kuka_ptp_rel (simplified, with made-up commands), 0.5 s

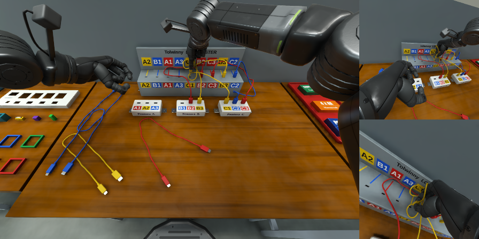R joints 127 9 -113 57 88 -59 57, 737 -47 140, 6 4 -100, 100 -7 6, 0, tips 15 37 124, 17 56 125, 6 45 63, -10 43 56, -22 41 51. L joints 122 65 -92 119 87 -45 79, 531 141 190, 4 -71 -70, -100 -6 0, 15, tips 17 -26 107, 17 -69 107, 6 -44 74, -10 -40 66, -21 -39 59. Torso joints 135. Base. Head 0 36. Camera 202 2 422, 64 0 -77, 0 -100 0

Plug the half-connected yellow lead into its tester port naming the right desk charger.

R: PTP_REL {A1 -0.76, A2 0.31, A3 -1.22, A4 1.68, A5 -2.08, A6 0.03, A7 4.46}
L: GRIP(15.6)
